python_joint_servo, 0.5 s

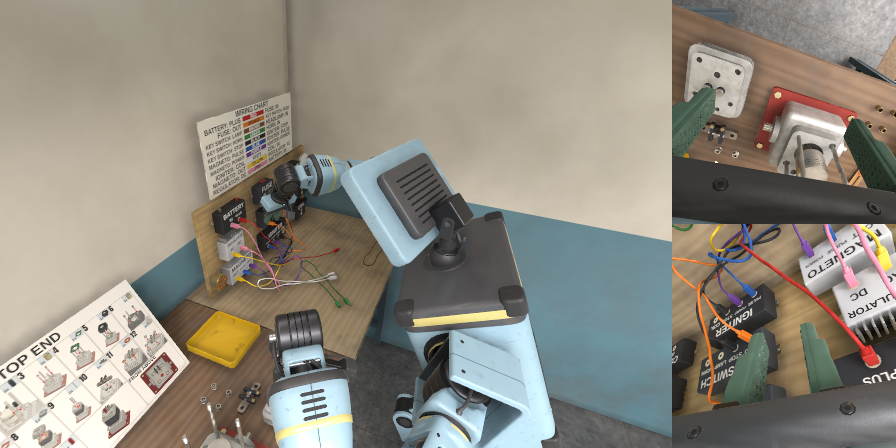R joints 144 27 -109 73 88 -83 73, 671 -243 266, 41 -23 -88, 49 87 0, 29. L joints 130 75 -74 130 112 -110 60, 340 335 229, 0 0 -100, -1 100 0, 110. Torso joints 411. Base. Camera 194 680 870, 22 -83 -52, -96 -28 4
right.servo_j([2.521, 0.476, -1.908, 1.276, 1.543, -1.453, 1.270])
right.gripper.move(0.029)
left.servo_j([2.263, 1.311, -1.284, 2.268, 1.963, -1.918, 1.043])
left.gripper.move(0.110)
torso.move(0.411)
base.move(0.000, 0.000, 0.000)

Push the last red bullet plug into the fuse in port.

right.servo_j([2.550, 0.619, -2.012, 1.590, 1.552, -1.658, 2.000])
left.servo_j([2.263, 1.310, -1.284, 2.268, 1.963, -1.918, 1.044])
